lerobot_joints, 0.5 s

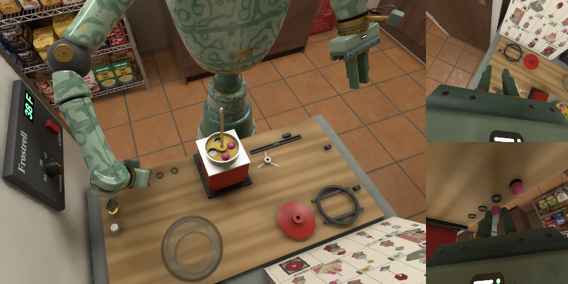R joints 63 55 -97 60 137 -95 -121, 357 -430 56, -42 26 -87, -52 -85 0, 23. L joints 122 32 -126 126 87 -82 -44, 452 167 320, 55 13 -82, 22 -97 0, 24. Torso joints 504. Base. Camera 787 -321 792, -53 16 -84, 34 94 -4
{"right_j1.pos": 62.6, "right_j2.pos": 54.7, "right_j3.pos": -97.4, "right_j4.pos": 59.9, "right_j5.pos": 137.1, "right_j6.pos": -95.0, "right_j7.pos": -121.1, "right_grip.pos": 21, "left_j1.pos": 121.7, "left_j2.pos": 32.2, "left_j3.pos": -126.5, "left_j4.pos": 126.4, "left_j5.pos": 87.5, "left_j6.pos": -82.3, "left_j7.pos": -44.3, "left_grip.pos": 22, "t1.pos": 504.4, "forward.pos": 0.0, "left.pos": 0.0, "turn_left.pos": 0.0}

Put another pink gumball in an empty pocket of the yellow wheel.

{"right_j1.pos": 72.0, "right_j2.pos": 63.5, "right_j3.pos": -95.7, "right_j4.pos": 84.6, "right_j5.pos": 139.8, "right_j6.pos": -87.6, "right_j7.pos": -84.1, "right_grip.pos": 17, "left_j1.pos": 121.8, "left_j2.pos": 32.2, "left_j3.pos": -126.5, "left_j4.pos": 126.5, "left_j5.pos": 87.5, "left_j6.pos": -82.3, "left_j7.pos": -44.2, "left_grip.pos": 22, "t1.pos": 504.5, "forward.pos": 0.0, "left.pos": 0.0, "turn_left.pos": 0.0}
